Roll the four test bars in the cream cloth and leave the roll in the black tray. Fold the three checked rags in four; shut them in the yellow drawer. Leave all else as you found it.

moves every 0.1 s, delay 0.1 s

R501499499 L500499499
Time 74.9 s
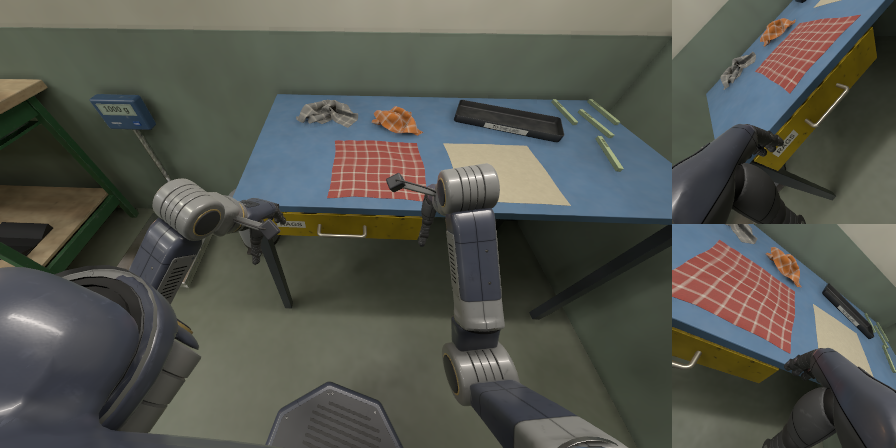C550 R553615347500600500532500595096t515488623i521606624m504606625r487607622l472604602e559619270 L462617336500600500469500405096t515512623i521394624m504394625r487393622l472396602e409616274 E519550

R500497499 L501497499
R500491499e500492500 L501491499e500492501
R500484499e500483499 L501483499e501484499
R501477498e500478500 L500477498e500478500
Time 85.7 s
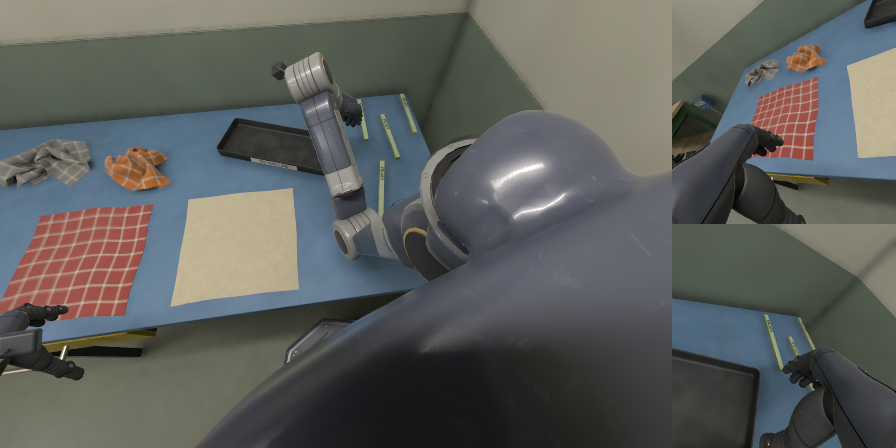C562 R501619385495600504559499581076t515504625i521598626m504592625r488592622l473593608e513620309 L391613256500600500565500424096t515512623i521394624m504394625r487393622l472396602e416613178 E460562

R530503518501516501500t501516500i500498501m500496500r500499500l500499501
R528502517501515501500t500501500i500497500m500499500r500499500
R518501510500509500500t500496500i500498499
Ri500500499
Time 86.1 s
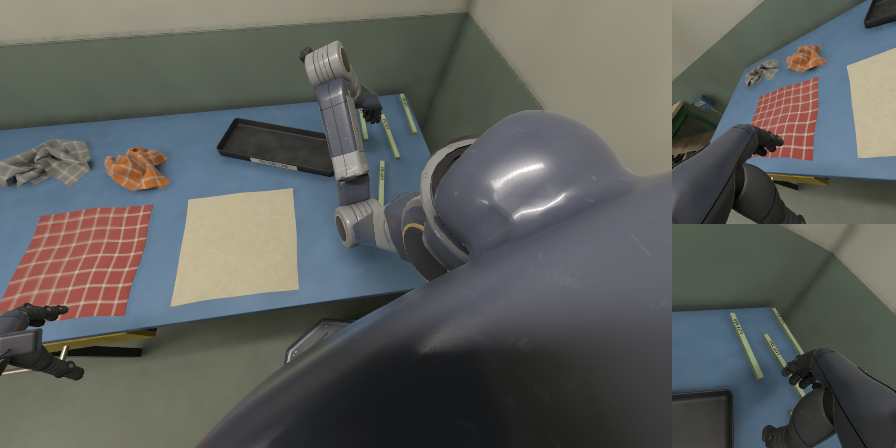C562 R514621394495600505576500565064t515512625i521593626m504589625r488591622l473592608e514618314 L391613256500600500565500424096t515512623i521394624m504394625r487393622l472396602e416613178 E460562

Ri500497500
Rt500507500m500498500
Rt501519499i500492501m500495500
Rt500500499i500501500m500499500
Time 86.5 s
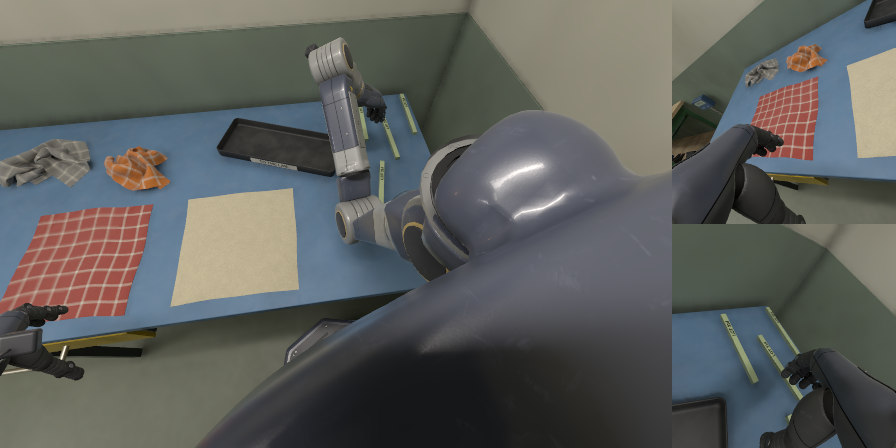C562 R516621395496600505578500563069t515506625i521590626m504589625r488590622l473592608e514617315 L391613256500600500565500424096t515512623i521394624m504394625r487393622l472396602e416613178 E460562

Rt500491500i500501500m500502500
Ri500502499
hold
hold
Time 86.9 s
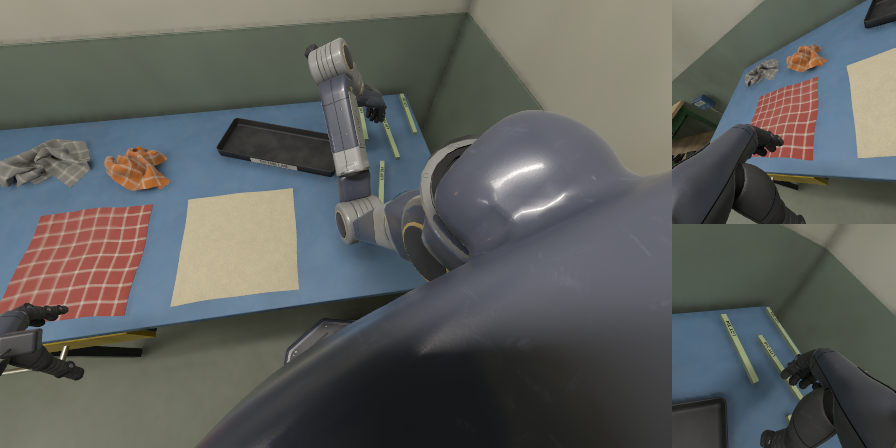C562 R516621395496600505578500563068t515506625i521589626m504589625r488590622l473592608e514617315 L391613256500600500565500424096t515512623i521394624m504394625r487393622l472396602e416613178 E460562

R516503508501505500500t500501500i500499500m500499500r500498500l500498501
R530507518501510501500t500504500i500497500m500498500r500496500l500497501
R535508523501512501500t500501500m500497500
R535508523501512500500t500502500i500496500m500496500r500496500l500497500
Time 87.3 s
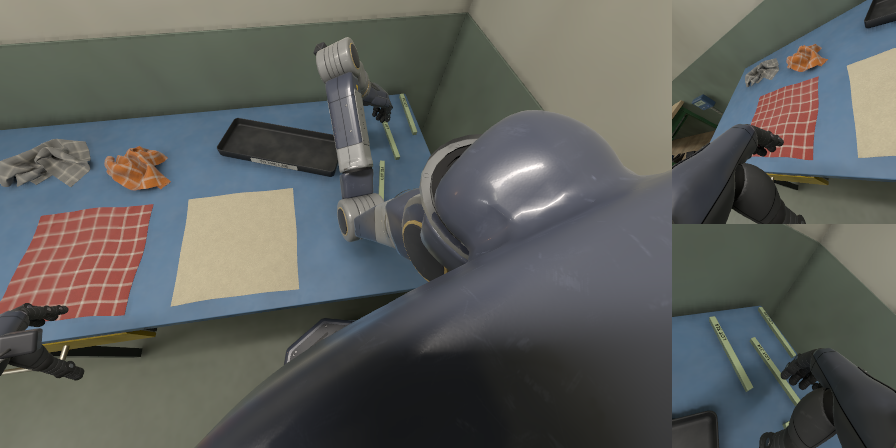C562 R522622399496600506582500557068t515505625i521588625m504588625r488588622l472590609e515616317 L391613256500600500565500424096t515512623i521394624m504394625r487393622l472396602e416613178 E460562

R534508522501512500500t500502500l500498500
R534508522502512501500i500497500m500497500r500497500l500497500
R534507522502511500500t500502500m500498500
R534507521502511500500t500502500i500497500m500497500r500497500l500497500
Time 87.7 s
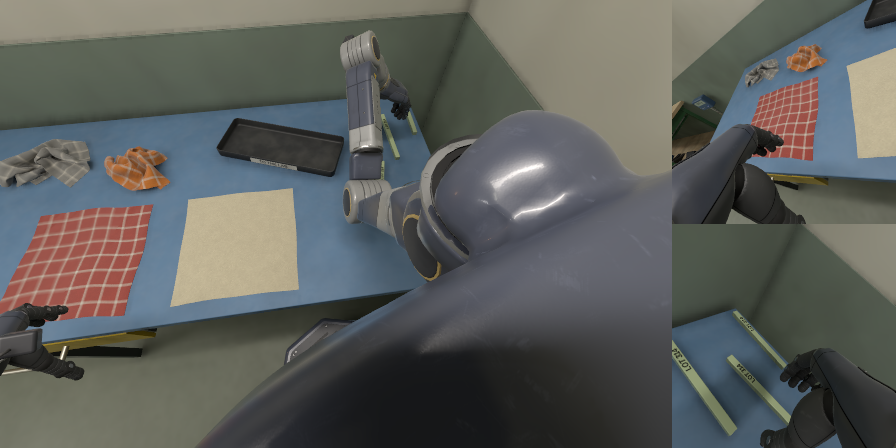C562 R537626409496600508591500541062t515508625i521584625m504584625r488584622l473586609e517612324 L391613256500600500565500424096t515512623i521394624m504394625r487393622l472396602e416613178 E460562

R533507522502512500500t500503500
R534508522501512500500i500497500m500496500r500497500l500497500
R534508522501512501500t500503500
R531506520502511500500t500503500m500498500l500499500
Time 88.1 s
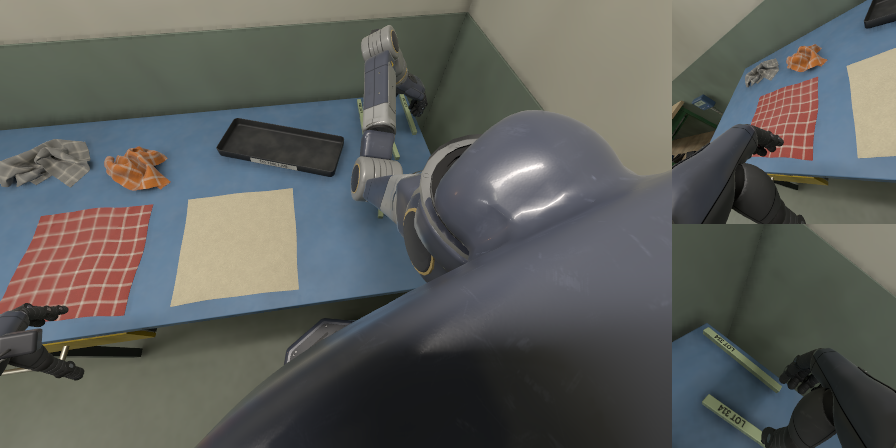C562 R552630419498599510597500524056t515510625i521581625m504581626r488581622l473583609e522605333 L391613256500600500565500424096t515512623i521394624m504394625r487393622l472396602e416613178 E460562

R519503511502506500500t500500499
Rt500506499i500496500m500498499
Rt500502500i500499500m499500500
Rm500501500
